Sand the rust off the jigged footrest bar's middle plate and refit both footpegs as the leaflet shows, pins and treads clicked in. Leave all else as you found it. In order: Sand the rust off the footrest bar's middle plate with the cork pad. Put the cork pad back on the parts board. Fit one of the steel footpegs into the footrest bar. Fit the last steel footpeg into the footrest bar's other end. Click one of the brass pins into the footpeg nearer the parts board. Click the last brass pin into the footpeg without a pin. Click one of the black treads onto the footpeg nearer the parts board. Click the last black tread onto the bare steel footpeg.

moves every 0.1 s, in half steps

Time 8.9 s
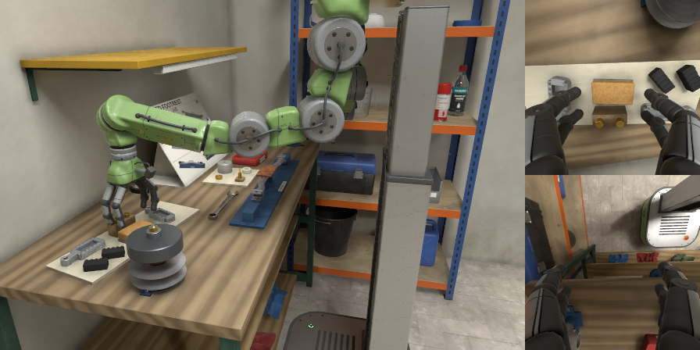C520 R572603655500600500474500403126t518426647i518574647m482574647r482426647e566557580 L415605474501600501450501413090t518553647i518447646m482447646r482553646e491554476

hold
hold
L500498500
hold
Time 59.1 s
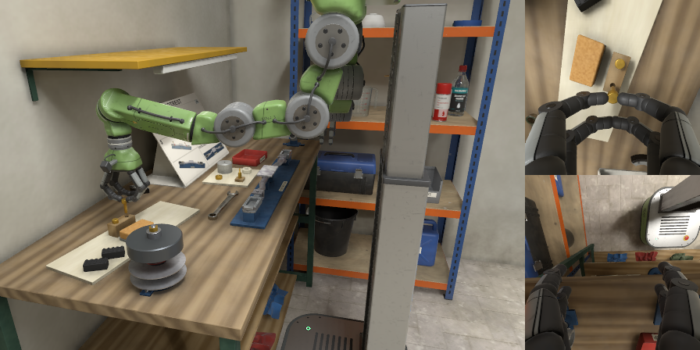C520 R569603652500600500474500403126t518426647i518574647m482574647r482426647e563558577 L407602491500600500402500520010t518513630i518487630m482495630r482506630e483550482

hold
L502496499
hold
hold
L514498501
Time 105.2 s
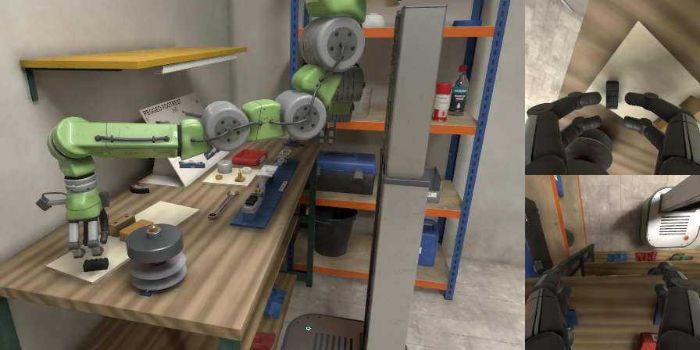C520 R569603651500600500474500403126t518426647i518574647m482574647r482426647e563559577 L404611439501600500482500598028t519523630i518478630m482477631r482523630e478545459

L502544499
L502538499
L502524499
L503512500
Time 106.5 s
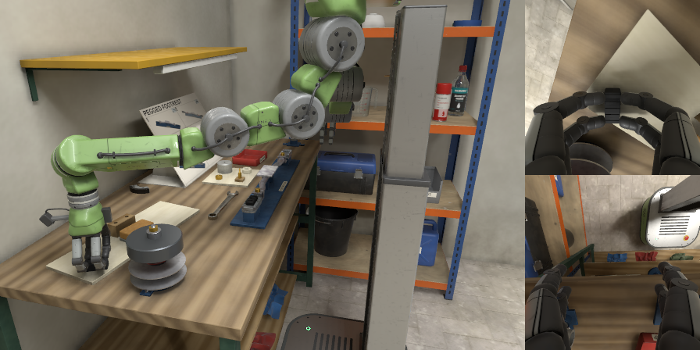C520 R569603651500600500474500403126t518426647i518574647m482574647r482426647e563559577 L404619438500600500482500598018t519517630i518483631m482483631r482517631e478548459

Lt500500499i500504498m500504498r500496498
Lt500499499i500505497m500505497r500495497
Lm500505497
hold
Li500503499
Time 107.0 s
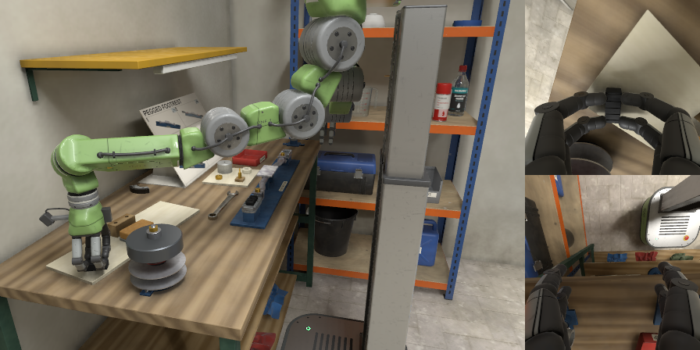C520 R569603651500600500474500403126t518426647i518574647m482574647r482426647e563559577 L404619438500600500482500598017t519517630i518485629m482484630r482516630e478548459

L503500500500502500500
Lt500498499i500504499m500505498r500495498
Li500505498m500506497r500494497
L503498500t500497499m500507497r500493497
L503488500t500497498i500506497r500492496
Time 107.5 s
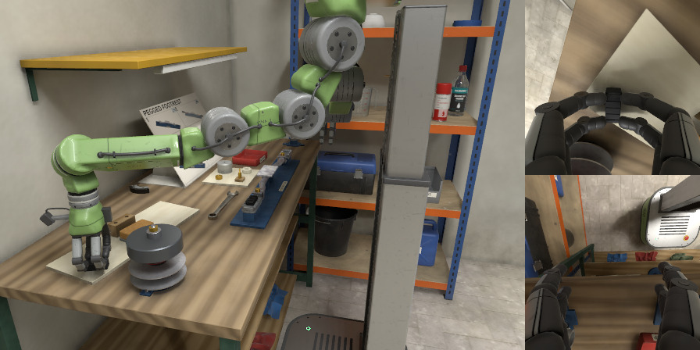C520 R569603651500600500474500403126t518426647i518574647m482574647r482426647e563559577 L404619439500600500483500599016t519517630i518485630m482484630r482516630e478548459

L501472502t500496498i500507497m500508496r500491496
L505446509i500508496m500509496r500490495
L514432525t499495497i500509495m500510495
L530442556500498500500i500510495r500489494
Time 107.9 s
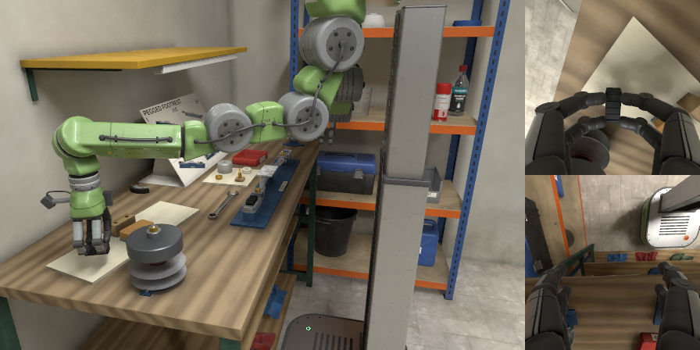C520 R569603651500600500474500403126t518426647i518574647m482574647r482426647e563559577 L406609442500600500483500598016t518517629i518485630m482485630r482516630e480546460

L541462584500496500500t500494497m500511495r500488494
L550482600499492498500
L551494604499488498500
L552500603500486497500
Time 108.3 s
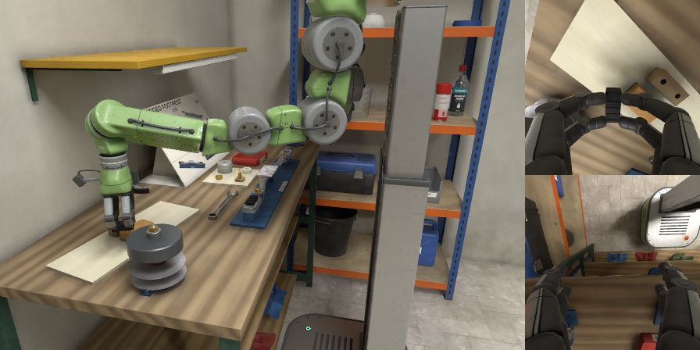C520 R569603652500600500474500403126t518426647i518574647m482574647r482426647e563559577 L415605462500600499476501597016t519517629i518485630m482485630r482517630e490550469

L552500603500482497500
L551500601499480496500
L551500601499480496500
L555498600500480497500
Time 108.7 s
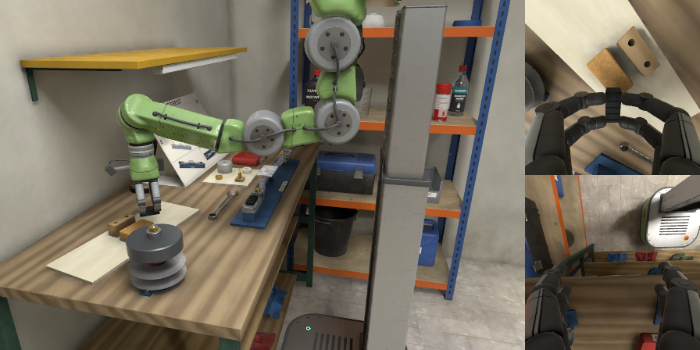C520 R569603652500600500474500403126t518426647i518574647m482574647r482426647e563559577 L426605482502600498464503593016t519517630i518485630m482485630r482517630e500554477

L561498598499480498500
L567498593499480498500
L571496587499480498500
L575494583499480496500
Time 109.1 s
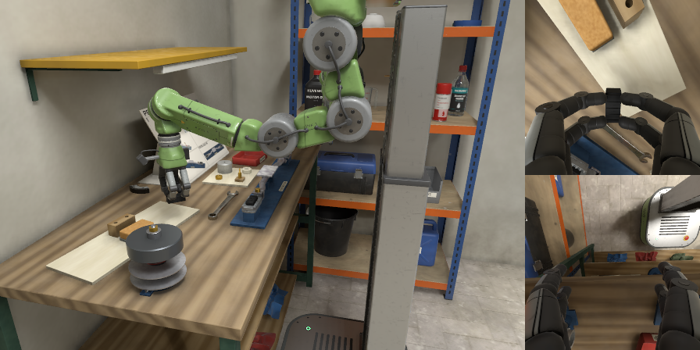C520 R569603652500600500474500403126t518426647i518574647m482574647r482426647e563559577 L440605501502600496451504587016t519517630i518485630m482485630r482517630e510557482

L580494579499480496500
L583494577499480498500
L584494572499480498500
L587492573499478498500
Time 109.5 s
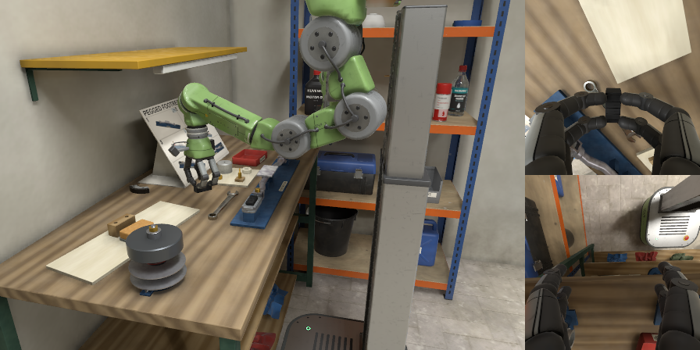C520 R569603652500600500474500403126t518426647i518574647m482574647r482426647e563559577 L457603517504600495439506579016t519517630i518485630m482485630r482517630e519558484

L587492570499478496500
L589492571499480496500
L589494571497480497500
L586494574499480498500e519492507
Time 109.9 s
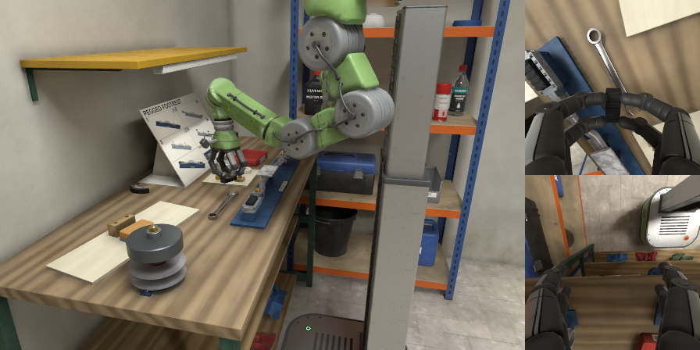C520 R570603652500600500474500403126t518426647i518574647m482574647r482426647e563559577 L475602532505600494428508568016t519517630i518485630m482485630r482517630e525559485

L581494575499480498500e512490514
L577494579499480498500e504490523
L575496583497480497500e499494533
L569494588497480497500e494490542
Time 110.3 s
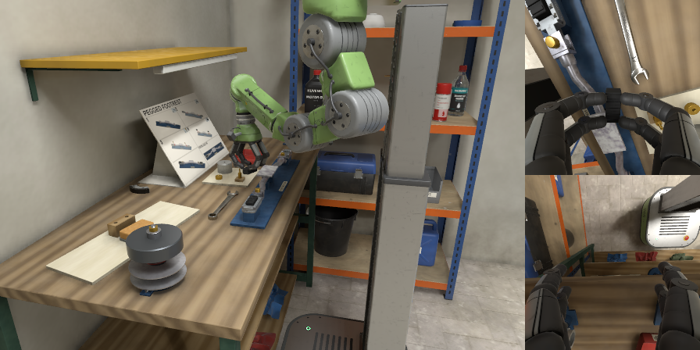C520 R570603652500600500474500403126t518426647i518574647m482574647r482426647e563558577 L491601548507599492419510557016t519517630i518485630m482485630r482517630e527557489

L564496592499480498500e492488552
Re500502500 L557496596499480498500e492480560
Re500504500 L554496599499480498500e491476569
L548496601499480498500e492480576
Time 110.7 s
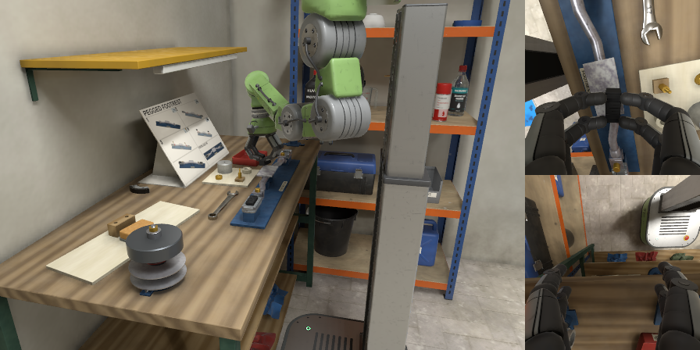C520 R570603652500600500474500403126t518426647i518574647m482574647r482426647e563558577 L503601568508599491411512545016t519517630i518485630m482485630r482517630e526553502

L544498602500480500500e492484582
L540498603500480500500
L538498605500480500500
L539498606500482500500
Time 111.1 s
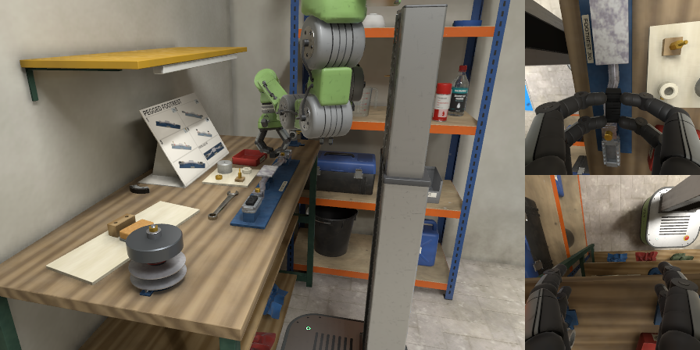C520 R569603652500600500474500403126t518426647i518574647m482574647r482426647e563559577 L511601590510599489406513532016t519517630i518485630m482485630r482517630e525550520

L541498605502486499500
L541496605502490499500
L538498602502492499500
L533500593503496500500
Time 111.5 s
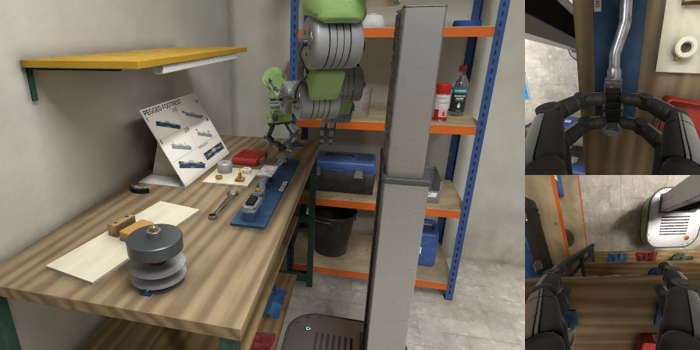C520 R570603652500600500474500403126t518426647i518574647m482574647r482426647e563559577 L520601611511599488404514525016t519517630i518485630m482485630r482517630e525543540

L529506576
L517508547
L507510520
L501510504
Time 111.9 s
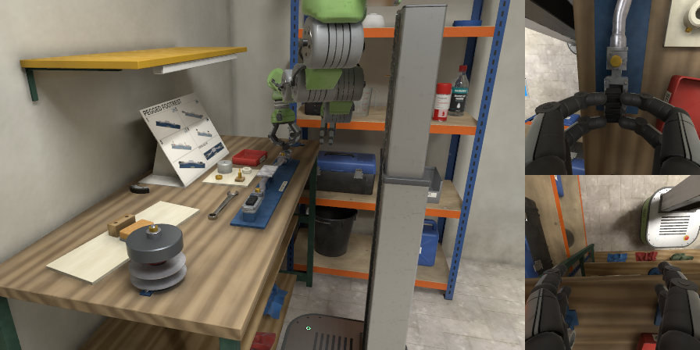C520 R570603652500600500474500403126t518426647i518574647m482574647r482426647e563559577 L523604620511599489404513525016t519517630i518485630m482485630r482517630e527536550

L499506498
L499504498
hold
hold
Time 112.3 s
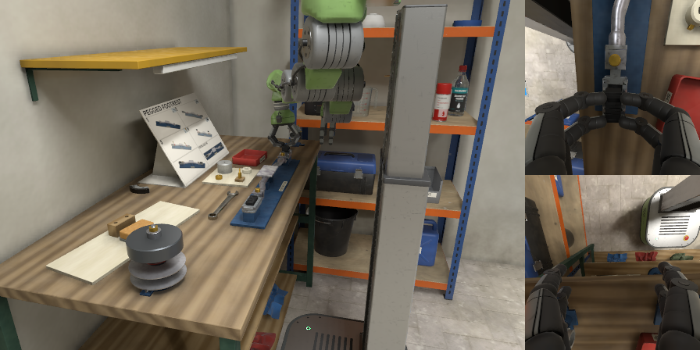C520 R569603652500600500474500403126t518426647i518574647m482574647r482426647e563559577 L523605620511599490404513525016t519517630i518485630m482485631r482517631e527536550

hold
hold
hold
L502496493
L501496492
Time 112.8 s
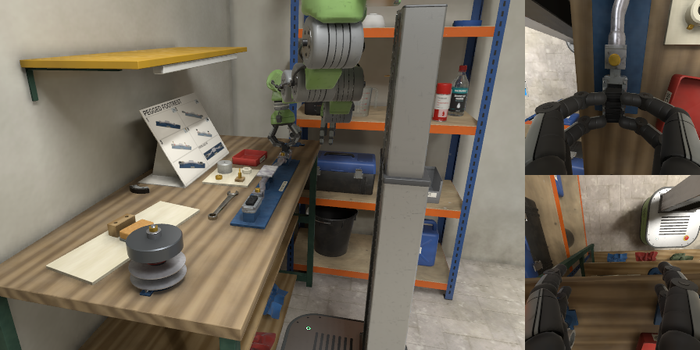C520 R569603652500600500474500403126t518426647i518574647m482574647r482426647e563559577 L523604620511599490404513525016t519517630i518485630m482485631r482517631e527536550

hold
hold
hold
L502500496
L502502493500498500500
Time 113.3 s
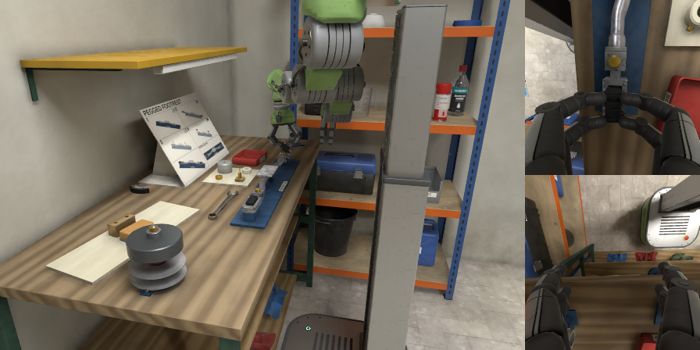C520 R569603652500600500474500403126t518426647i518574647m482574647r482426647e563559577 L523604620511599490404513525016t519517630i518485630m482485631r482517631e527537549

L500504494
L500504497
L500504500
L500504500
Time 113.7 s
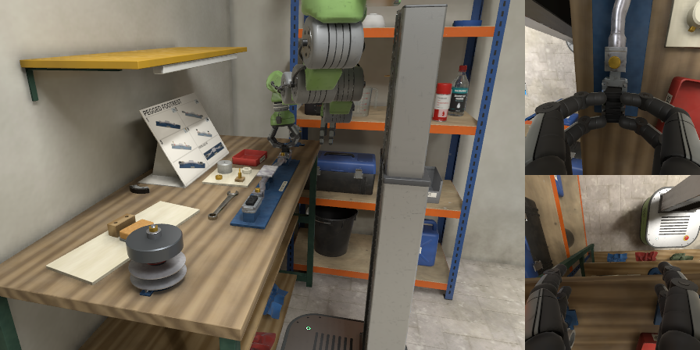C520 R569603652500600500474500403126t518426647i518574647m482574647r482426647e563559577 L522606619511599490404513524016t519517630i518485630m482485631r482517631e526537549

L501504502501500502500
L501506502504500505500
L505508496509500511500
L505508493513500515500
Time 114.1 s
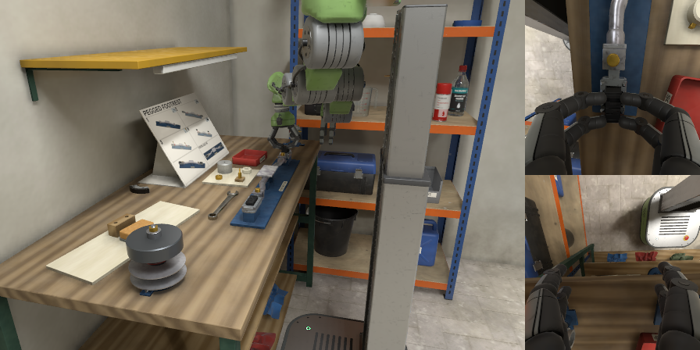C520 R569603652500600500474500403126t518426647i518574647m482574647r482426647e563559577 L522607620508599493403509524016t519517630i518484630m482485631r482517631e527540548

L505508493511500512500
hold
hold
hold
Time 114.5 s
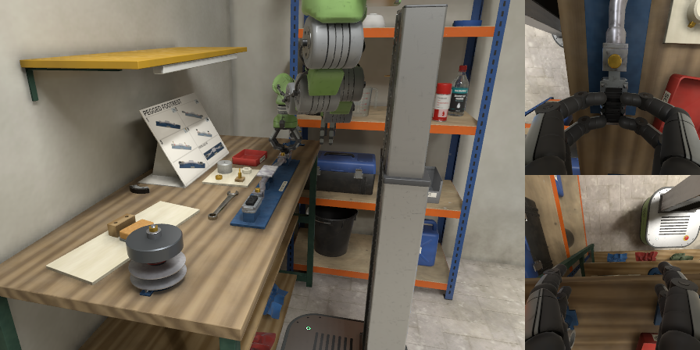C520 R570603652500600500474500403126t518426647i518574647m482574647r482426647e563559577 L523608620503600498403503525016t519517630i518485630m482485631r482517631e529545544

L500502494503500503500t500492495i500514492m500513493r500485491
L502506493505500506500t500486491i500522485m500522486r500476484
L503512495t500483489i500526481m500526482r500472480
L503520497t499483488m500526481
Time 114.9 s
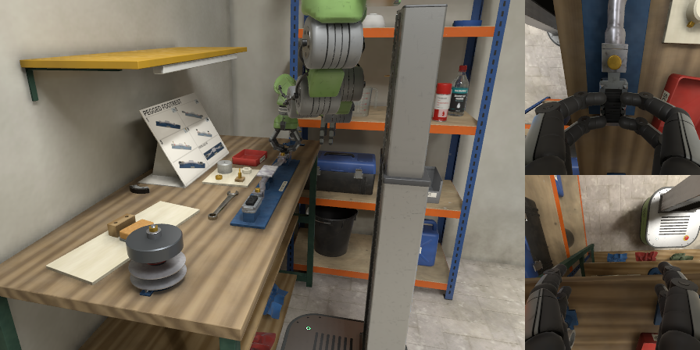C520 R570603652500600500474500403126t518426647i518574647m482574647r482426647e563559577 L523609620500600500403500525016t519517630i518484630m482484630r482517630e530547542

L502528496r500472480
L502534496t499483489m500527480
L502536496m500527481r500472481
L502532493
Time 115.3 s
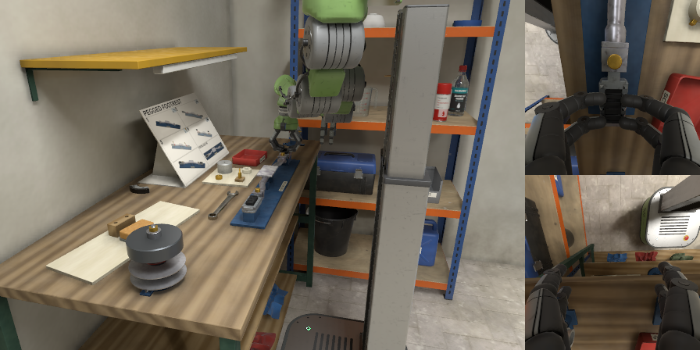C520 R570603651500600500474500403126t518426647i518574647m482574647r482426647e563559577 L523609620500600502403499524017t517518629i518484629m482484629r482517629e530547543

L502518496
L502508496
L502502496
L502500496
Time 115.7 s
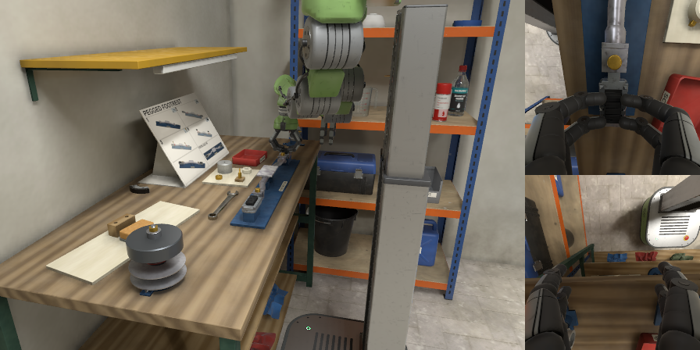C520 R570603652500600500474500403126t518426647i518574647m482574647r482426647e563559577 L522609620500600500403500524017t517517630i518484629m482484630r482517630e530547542

hold
L503500497
hold
hold
L503498497
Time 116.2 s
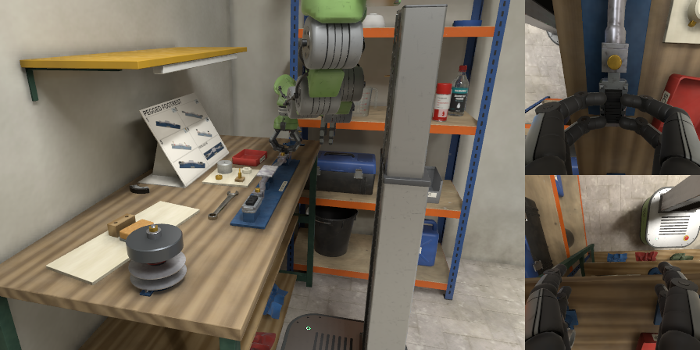C520 R569603652500600500474500403126t518426647i518574647m482574647r482426647e563559577 L523609620500600500403500524017t517517630i518485630m482484630r482517630e530547542

L503494497
L502492496
hold
L500492497
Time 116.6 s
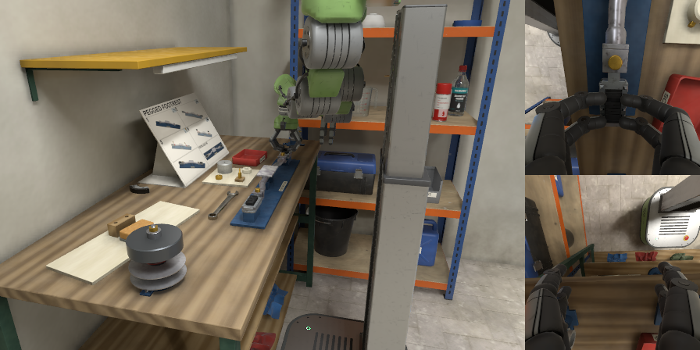C520 R570603652500600500474500403126t518426647i518574647m482574647r482426647e563559577 L523609619500600500403500525016t517517630i518485630m482484630r482517630e530547542

hold
hold
hold
Lt501491495i500515492m500515492r500484492
Lt500501500i500501500m500501500r500499500
